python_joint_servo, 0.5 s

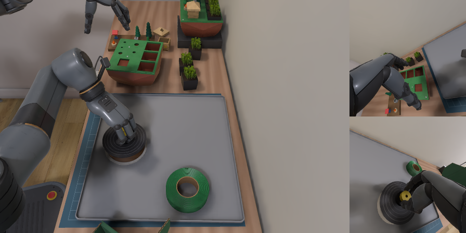R joints 85 47 -85 114 64 -103 135, 552 -79 84, -1 1 -100, 62 -78 -1, 25, tips 16 26 123, 26 69 124, 6 68 124, -14 63 121. L joints 53 64 -27 122 61 -97 55, 570 197 251, 0 0 -100, -100 0 0, 96, tips 17 13 122, 29 -106 123, 6 -107 125, -18 -107 121. Torso joints 553. Camera 565 -545 670, 19 62 -76, 96 -28 2
right.servo_j([1.489, 0.825, -1.483, 1.997, 1.116, -1.801, 2.363])
right.gripper.move(0.025)
right.move_thumb(0.016, 0.026, 0.123)
right.move_index(0.026, 0.069, 0.124)
right.move_middle(0.006, 0.068, 0.124)
right.move_ring(-0.014, 0.063, 0.121)
left.servo_j([0.932, 1.118, -0.474, 2.132, 1.063, -1.686, 0.964])
left.gripper.move(0.096)
left.move_thumb(0.017, 0.013, 0.122)
left.move_index(0.029, -0.106, 0.123)
left.move_middle(0.006, -0.107, 0.125)
left.move_ring(-0.018, -0.107, 0.121)
torso.move(0.553)

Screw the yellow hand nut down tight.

right.servo_j([1.469, 0.686, -1.415, 1.809, 1.286, -2.000, 2.686])
right.gripper.move(0.010)
right.move_thumb(0.021, 0.050, 0.116)
right.move_index(0.025, 0.053, 0.120)
right.move_middle(0.006, 0.060, 0.122)
left.servo_j([0.933, 1.116, -0.475, 2.129, 1.063, -1.685, 0.963])
